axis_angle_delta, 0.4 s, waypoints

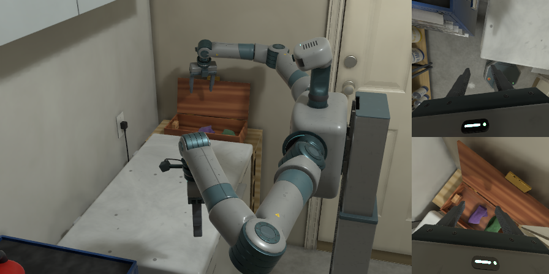R 664 -641 1039, 21 -33 -92, -87 -50 -2, 91. L 342 422 1043, 0 0 -100, 33 -94 0, 63. Base. Camera 4 1402 1854, 27 -85 -45, -96 -29 -2

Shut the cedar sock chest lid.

right position: -3.3 -6.5 7.1; rotation: 0.23 0.09 -0.97 29.5; gripper: 9.1
left position: 0.0 0.0 0.0; rotation: -0.96 -0.28 0.02 0.1
base: 0.0 0.0 0.0
